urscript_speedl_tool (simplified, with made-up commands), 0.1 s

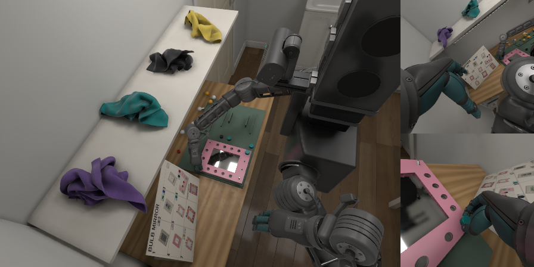R -136 1195 557, 0 100 1, 3 1 -100, 16, tips 14 32 123, 24 64 125, 6 63 125, -10 41 63. L 140 675 120, 0 100 0, 93 0 -36, 96, tips 15 12 123, 21 -106 124, 4 -106 125, -13 -107 122. Base. Camera 1250, -9 84 54, 99 11 0

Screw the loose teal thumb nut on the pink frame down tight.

right: speedl(in_tool([0.000, 0.000, 0.000, -0.02, 0.01, 1.34]), a=5)
right: rq_move(251)
right: set_thumb([0.000, 0.000, 0.000])
right: set_index([0.000, -0.010, -0.001])
right: set_middle([0.000, 0.000, 0.000])
right: set_ring([0.000, 0.000, 0.000])
left: speedl(in_tool([0.000, 0.000, 0.000, 0.00, 0.00, 0.00]), a=5)
left: rq_move(0)
left: set_thumb([0.000, 0.000, 0.000])
left: set_index([0.000, 0.000, 0.000])
left: set_middle([0.000, 0.000, 0.000])
left: set_ring([0.000, 0.000, 0.000])
set_base([0.000, 0.000, 0.00])
